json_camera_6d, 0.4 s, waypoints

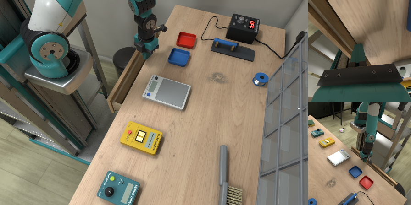R -33 -218 895, 0 51 86, 79 53 -31, 0. Camera 673, 1 -51 -86
{"arm": {"position": [-0.033, -0.218, 0.895], "rotation": [0.613, -0.679, 0.405, 0.790, 0.528, -0.310], "gripper": 0.000}}

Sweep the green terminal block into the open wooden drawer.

{"arm": {"position": [-0.038, -0.226, 0.885], "rotation": [0.612, -0.679, 0.405, 0.791, 0.528, -0.310], "gripper": 0.040}}
